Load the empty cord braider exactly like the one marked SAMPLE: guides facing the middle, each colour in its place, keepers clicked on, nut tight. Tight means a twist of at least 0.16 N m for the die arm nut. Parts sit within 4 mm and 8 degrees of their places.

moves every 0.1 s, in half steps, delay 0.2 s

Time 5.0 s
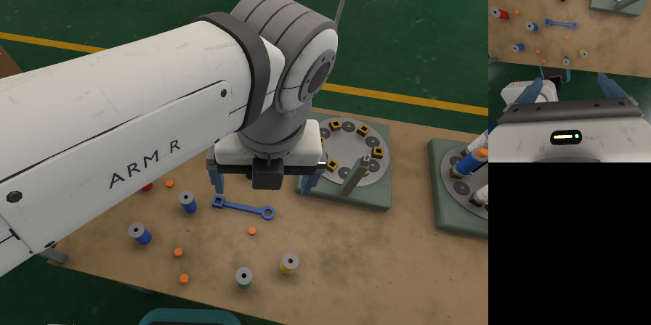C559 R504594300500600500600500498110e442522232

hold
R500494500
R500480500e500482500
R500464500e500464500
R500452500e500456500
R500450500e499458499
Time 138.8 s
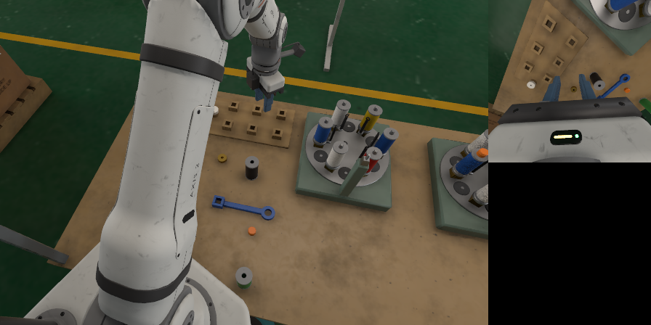C559 R510655394500600500547500412036e489536327

R374540528501490501500
R374544528500490503500
R375546529500490503500
R374546531501490501500
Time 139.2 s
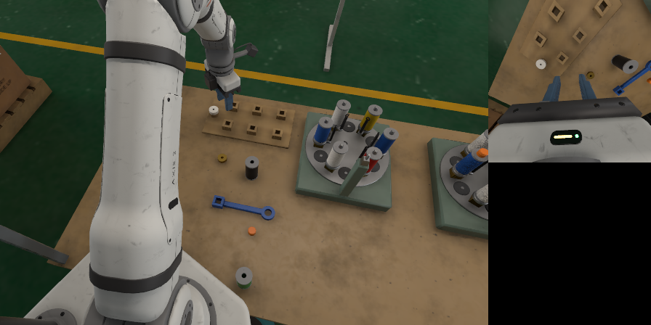C559 R482662400500600500553500416036e475539333

R373546529500490500500
R374546528500490500500
R375546529501490501500
R375546529501490501500
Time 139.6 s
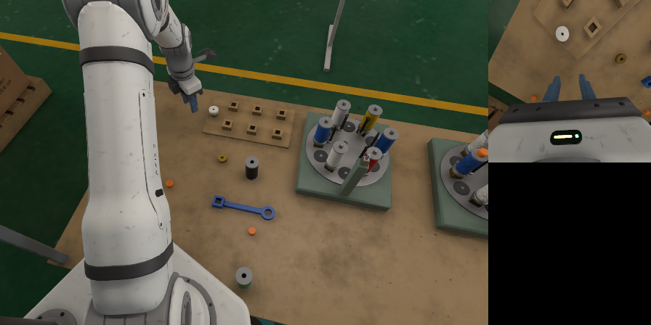C559 R452673407500600499560499420036e460548340

R374544528501490501500
R377544528501490501500
R390544524501492501500
R408542521501492501500
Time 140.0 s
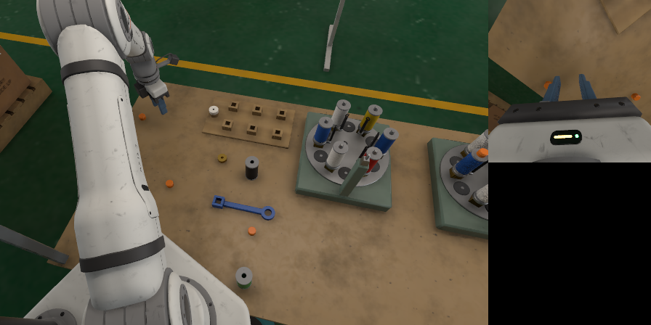C559 R425683413500600500566500425036e445561346

R440530514
R467518508500498500500
R487508504
hold
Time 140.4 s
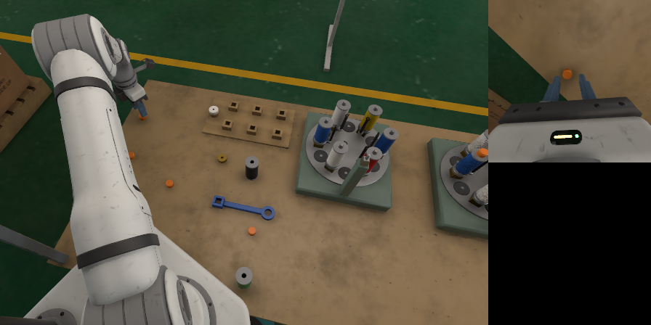C559 R408691417500600500570500428036e434574348

R501500501501500501500
R503498500
hold
R500502500
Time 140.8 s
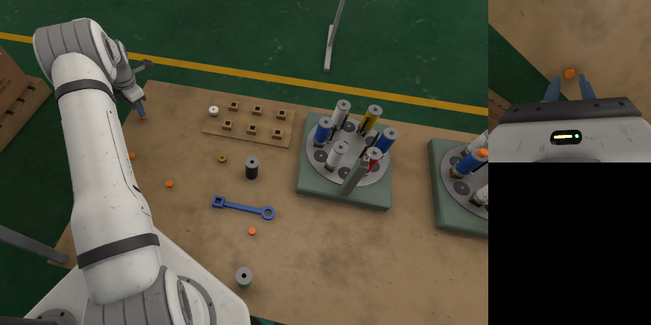C559 R407691417500600500570500428036e433576348

R501520501
R503538500
R503538500
R501526501
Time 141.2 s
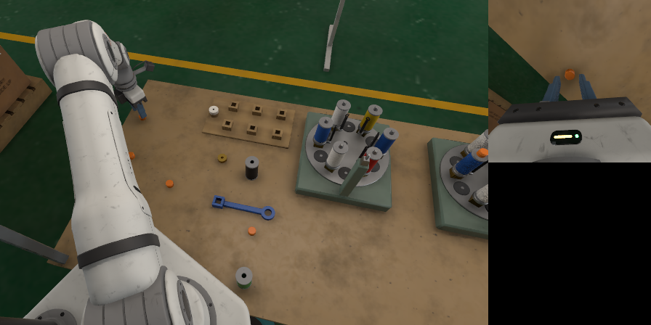C559 R407694418500600500570500428036e433577349

R500512500
hold
hold
R500500500500500500464
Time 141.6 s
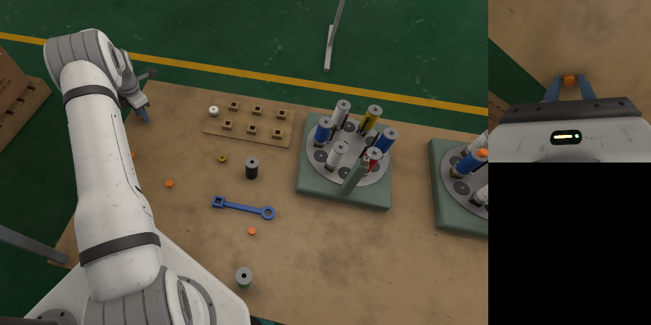C559 R407699418500600500570500428036e433582350

hold
hold
hold
hold
hold
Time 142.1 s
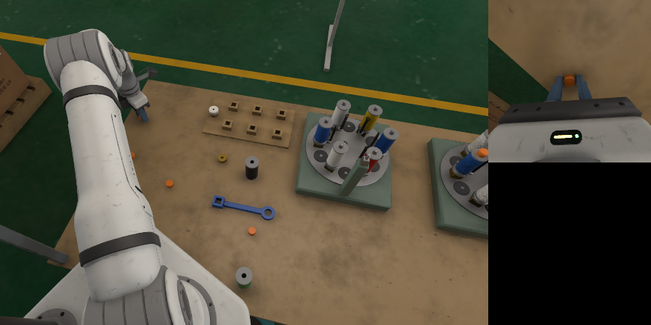C559 R407699418500600500570500428027e433582350

hold
hold
R500484500
R500468500
R501448499
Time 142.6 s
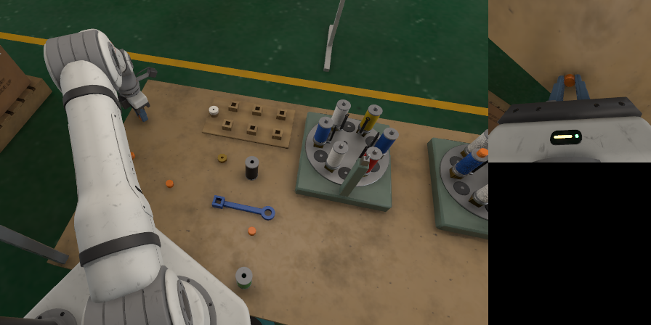C559 R407699418500600500570500428021e433582350

R506436497
R524430497
R548432494
R583430490
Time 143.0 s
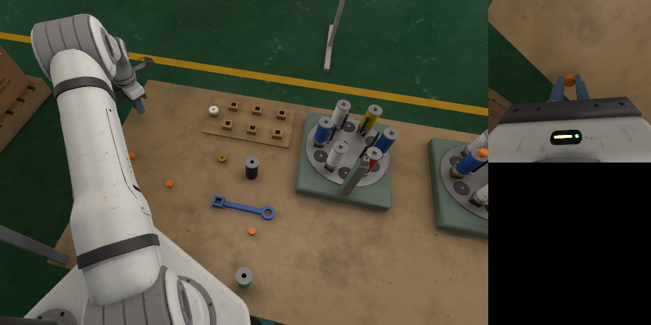C559 R408687417500600500570500428021e434574348

R608430485
R623430483
R627430485
R628430484
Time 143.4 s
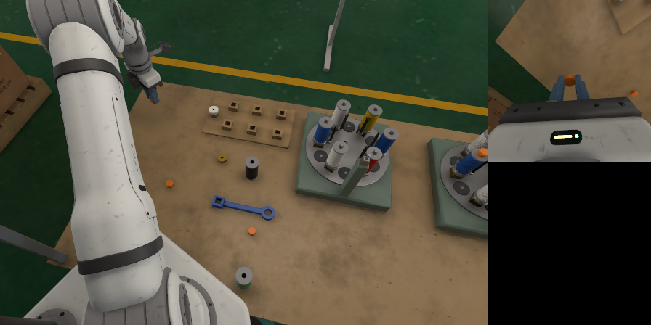C559 R427672415499600500570501428021e444559344

R628430484
R628432484
R630436485
R631450484
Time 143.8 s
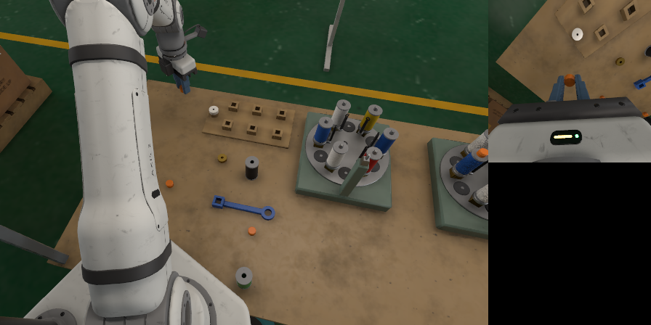C559 R455657412499600500570501428021e459545338

R630468485
R628486484
R628496484
R628500484
